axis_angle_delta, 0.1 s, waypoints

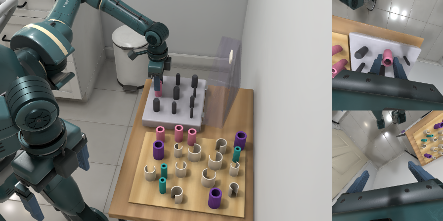R 404 -103 443, 0 0 -100, 0 100 0, 110. L 196 540 94, 0 0 -100, -38 92 0, 31. Base. Camera 765 -342 1040, -36 59 -72, 86 52 0

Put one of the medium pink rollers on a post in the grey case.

right position: 0.0 0.0 0.0
left position: 0.0 0.0 -0.7; rotation: 0.92 0.39 -0.04 0.7; gripper: 3.7
base: 0.0 0.0 0.0
